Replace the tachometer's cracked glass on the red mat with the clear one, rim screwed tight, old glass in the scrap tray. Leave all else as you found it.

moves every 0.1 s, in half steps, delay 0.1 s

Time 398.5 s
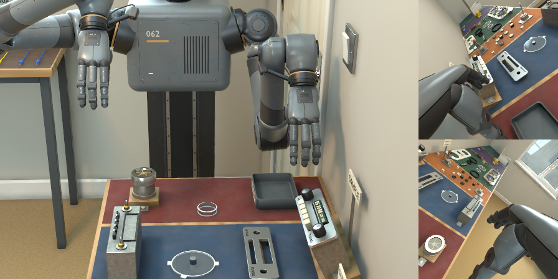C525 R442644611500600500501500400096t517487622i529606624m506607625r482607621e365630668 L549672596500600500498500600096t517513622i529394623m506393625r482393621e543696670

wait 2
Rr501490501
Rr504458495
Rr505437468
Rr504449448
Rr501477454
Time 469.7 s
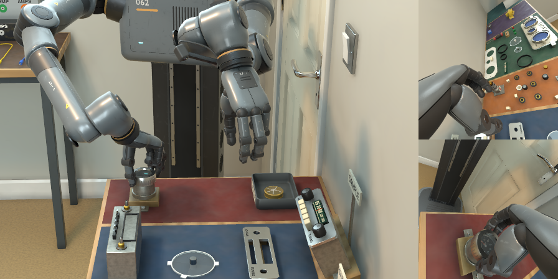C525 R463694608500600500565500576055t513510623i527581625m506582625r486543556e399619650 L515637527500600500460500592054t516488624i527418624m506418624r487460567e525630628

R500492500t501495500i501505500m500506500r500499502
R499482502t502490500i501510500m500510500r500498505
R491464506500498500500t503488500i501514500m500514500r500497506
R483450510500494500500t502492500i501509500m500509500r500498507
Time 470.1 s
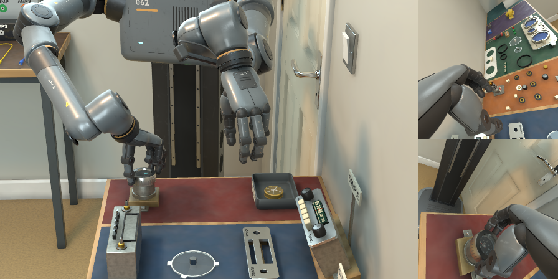C525 R462691608500600500565500576069t514503623i527589625m506590625r487542559e397617651 L515637527500600500460500592054t516488624i527418624m506418624r487460567e525630628

R471440519500488500500t502497500i500503500m500503500r500499505
R458434527502484501500r500500504
R451434530502484501500
R451438530500484500500
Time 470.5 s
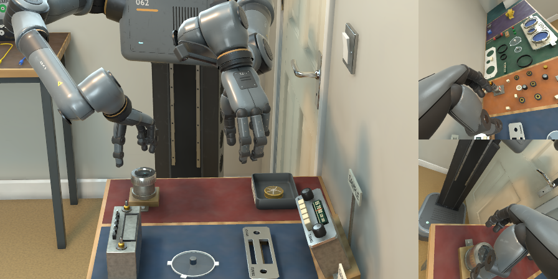C525 R455678613500600500558500582081t517498623i528595625m506595625r487540566e389608654 L515637527500600500460500592054t516488624i527418624m506418624r487460567e525630628

R463454523500488500500
R476470515502492501500
R488486507
hold
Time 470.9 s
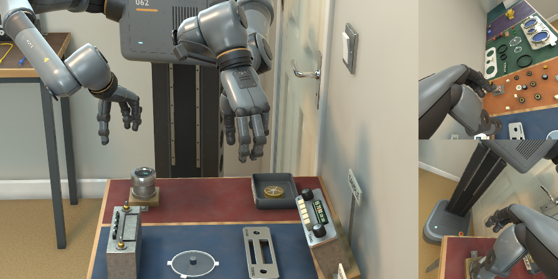C525 R448669617500600499551501586080t517498623i528595625m506595625r487540566e384604658 L515637527500600500460500592054t516488624i527418624m506418624r487460567e525630628

hold
hold
hold
hold
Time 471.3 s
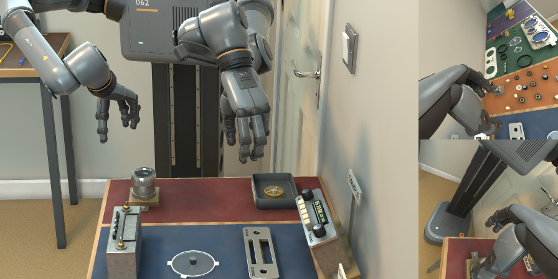C525 R448669617500600500551500586080t517498623i528595625m506595625r487540566e384604658 L515637527500600500460500592054t516488624i527418624m506418624r487460567e525630628

hold
hold
hold
hold
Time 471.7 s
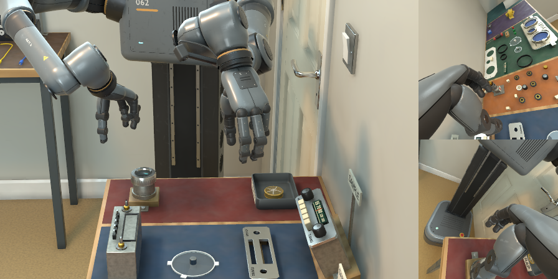C525 R448669617500600500551500586080t517498623i528595625m506595625r487540566e385604658 L515637527500600500460500592054t516488624i527418624m506418624r487460567e525630628

hold
hold
hold
hold
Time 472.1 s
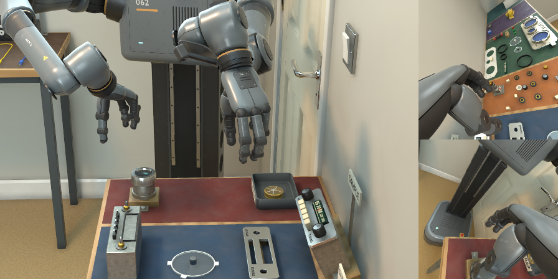C525 R448669617500600500551500586080t517498623i528595625m506595625r487540566e385604658 L515637527500600500460500592054t516488624i527418624m506418624r487460567e525630628

done
